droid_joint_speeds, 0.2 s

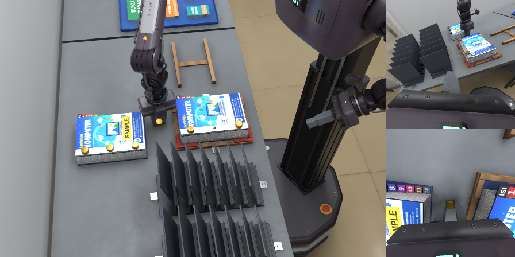R joints 65 41 -108 81 -52 -13 54, 436 -238 14, -1 0 -100, -96 27 1, 20. L joints -52 65 -63 133 54 8 162, 154 126 187, 75 -43 -51, -63 -69 -35, 0. Torso joints 878. Base. Camera 878 563 1252, -34 -47 -82, -81 58 0

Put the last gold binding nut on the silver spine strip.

[0.07, 0.07, 0.04, 0.14, -0.10, -0.02, 0.06, 1.00, 0.00, 0.00, 0.00, 0.00, 0.00, 0.00, 0.00, 1.00, 0.000, 0.000, 0.000, 0.00]
